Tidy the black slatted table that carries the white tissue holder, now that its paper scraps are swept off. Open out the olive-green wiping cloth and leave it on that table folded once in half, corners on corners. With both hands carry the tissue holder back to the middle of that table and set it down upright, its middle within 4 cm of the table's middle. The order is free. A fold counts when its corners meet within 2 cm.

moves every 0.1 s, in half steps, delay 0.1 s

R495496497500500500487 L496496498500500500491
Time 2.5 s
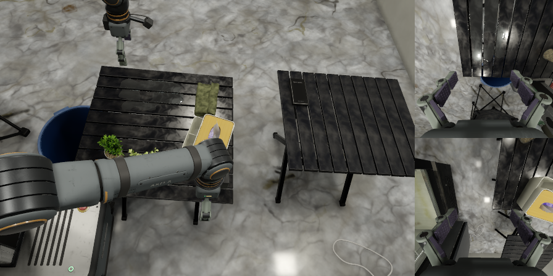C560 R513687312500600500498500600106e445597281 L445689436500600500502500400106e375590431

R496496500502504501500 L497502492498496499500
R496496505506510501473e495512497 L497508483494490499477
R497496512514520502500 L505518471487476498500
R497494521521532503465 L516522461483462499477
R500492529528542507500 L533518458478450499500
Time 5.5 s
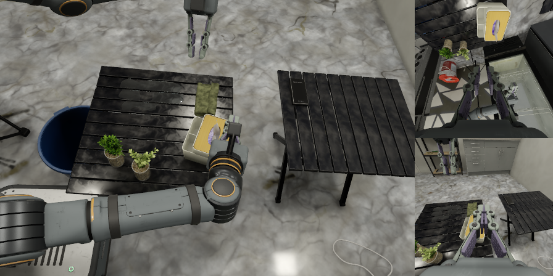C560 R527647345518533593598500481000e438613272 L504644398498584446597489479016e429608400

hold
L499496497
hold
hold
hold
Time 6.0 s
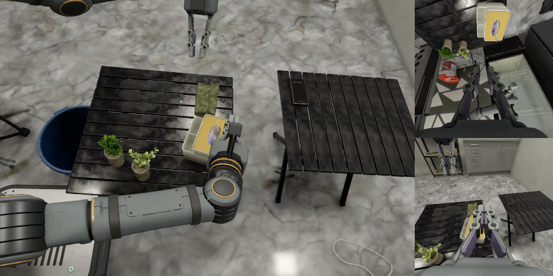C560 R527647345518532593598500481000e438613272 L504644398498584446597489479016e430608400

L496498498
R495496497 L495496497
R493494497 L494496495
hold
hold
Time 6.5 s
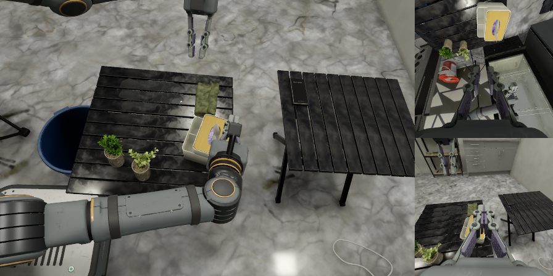C560 R526647344518532593598500481000e438614272 L503644398498584446597489479016e429608400

hold
R496496498
hold
hold
E500488
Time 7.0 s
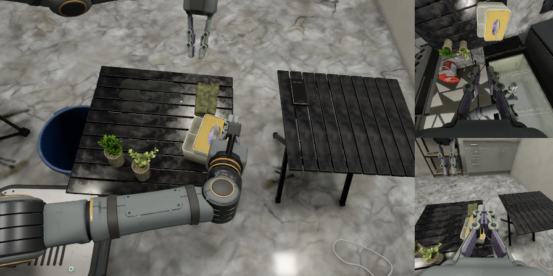C560 R526647344518532593598500481000e438614272 L503644398498584446597489479016e429608400

E501462
E502432
E503413
E503416
E502440
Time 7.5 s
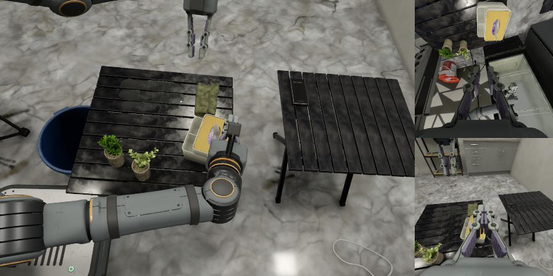C560 R526647344518532593598500481000e438614272 L503644398498584446597489479016e429608400

hold
hold
hold
hold
hold
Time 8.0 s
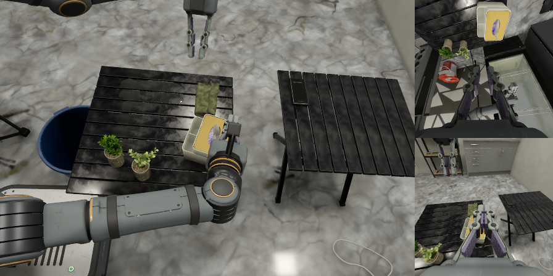C560 R526647344518532593598500481000e438614272 L503644398498584446597489479016e429608400

hold
hold
R496500498 L496500498
R496508498e504506500 L496508498e505508498
R496518498e504518500 L496518498e505518498
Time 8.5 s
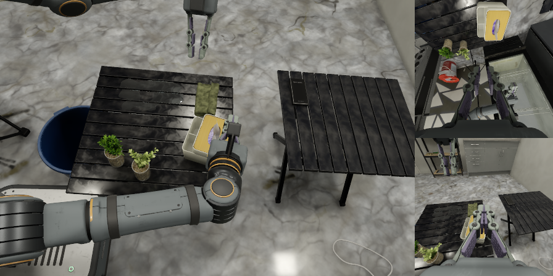C560 R526647345518532593598500481000e438614272 L503644398498584446597489479016e429608400

R497530496e503532499 L498530499e506532496
R496540498e504540500 L498540499e506540496
R496550498e505546498 L499550497e504548495
R496560498e505548498 L497560496e504554495
R496564498e508548497 L497566496e503556495
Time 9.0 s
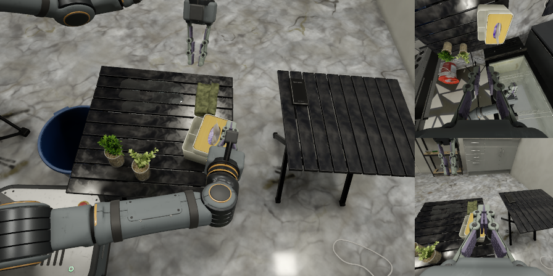C560 R526656345518532593598500481000e438623272 L504654398498584446597489479016e429617400

R497560496e507548499 L496562498e504556497
R497558496e505548498 L496558498e504554497
R496554498e505550498 L496554498e504552497
R496554498e504550500 L496554498e504552497
R496550498e504550500 L496550498e505552498
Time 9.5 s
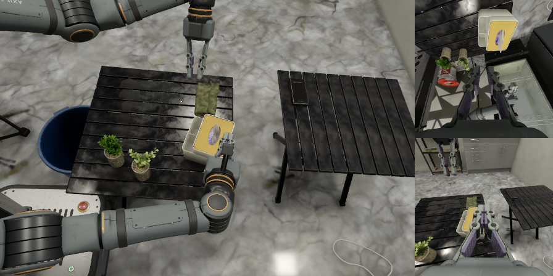C560 R526669344518532593598500481000e438635272 L503667398498584446597489479016e429629400

R496550498e504550500 L496552498e505552498
R496548498e503550499 L499548497e505550498
R496552498e504550500 L499552497e506552496
R496554498e504550500 L499554497e504552495
R496554498e504550500 L496554498e504554497
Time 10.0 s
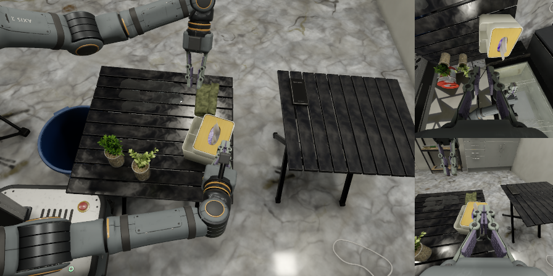C560 R526681344518532593598500481000e438646272 L504678398498584446597489479016e429641400

R496552498e504550500 L496554498e504552497
R496550498e503550499 L496550498e504552497
R496550498e504550500 L496550498e504552497
R496552498e504550500 L498552499e504552497
R496552498e504550500 L498552499e504552497
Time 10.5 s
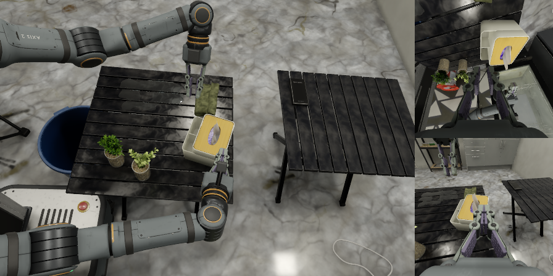C560 R526692344518532593598500481000e438657272 L503689398498584446597489479016e429652400

R497552496e504550500 L498552499e504552497
R497550496e503550499 L497550496e504552497
R497548496e503550499 L497548496e504552497
R496550498e504548500 L497550496e504552497
R498548499e504548500 L498550499e504550497
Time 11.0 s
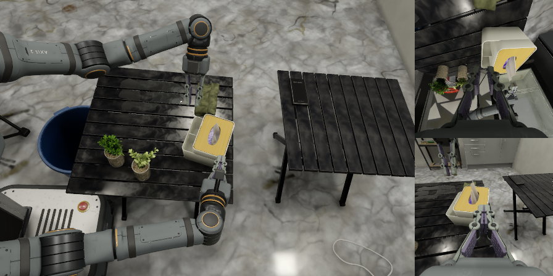C560 R526703344518532593598500481000e438669272 L503701397498584446597489479016e429664400

R498550499e504548500 L498550499e504552497
R498550499e503550499 L498550499e505552498
R496548498e502554501 L498546499e505552498
R496540498e499556502 L498540499e504550500
R496528498e499544502 L498528499e504538500
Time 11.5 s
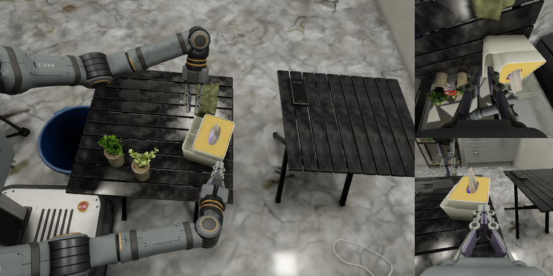C560 R526714344518532593598500481000e438680272 L503711398498584446597489479016e429675400

R496516498e502526501 L496518498e504524497
hold
hold
hold
L499498497
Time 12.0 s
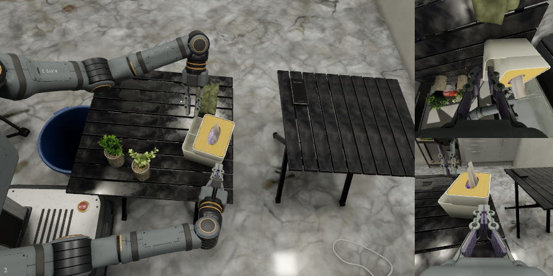C560 R526716344518532593598500481000e438684272 L503714398498584446597489479016e429678400

hold
R498498499
hold
R497498501 L497502496
R498498504 L497506492
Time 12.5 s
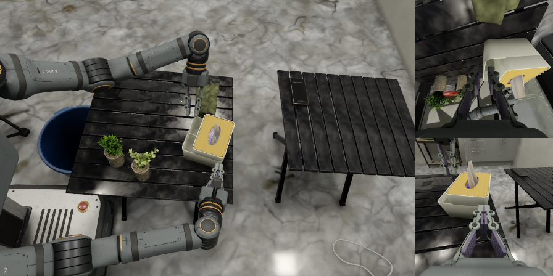C560 R526717344518532593598500481000e438684272 L503714397498584446597489479016e429678400

R499498506 L498516486
R502500510500502500500 L499524479
R503500512 L498532477
R502500514 L497534474
R502498514500502500500 L498530477
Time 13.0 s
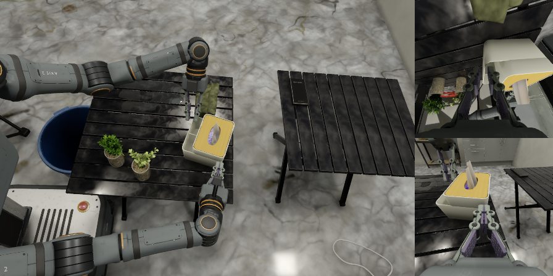C560 R527717347518532593598500480000e439682273 L503719394498584446597489479016e428681398

R499498511 L497526479
R498498508 L497520483
R497498505 L497514488500500500495
R498496504
R496496503500502500500 L497502496500500500492
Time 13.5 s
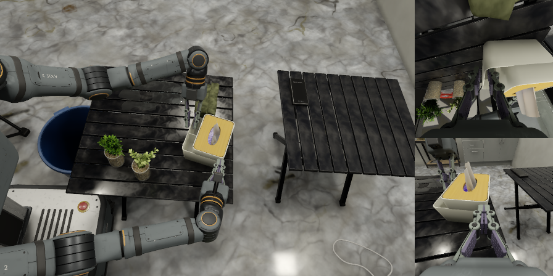C560 R527717349519532593598500480000e440680274 L503724391497584446597489479011e428683396

R496496503
R496496503 L498498499500500500494
hold
R497496501
R497496501
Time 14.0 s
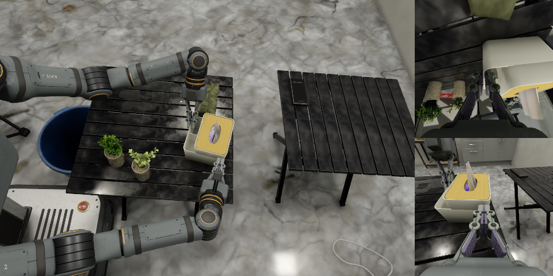C560 R527717350520533592598500479000e439681275 L503724391497584446597489479003e428683396

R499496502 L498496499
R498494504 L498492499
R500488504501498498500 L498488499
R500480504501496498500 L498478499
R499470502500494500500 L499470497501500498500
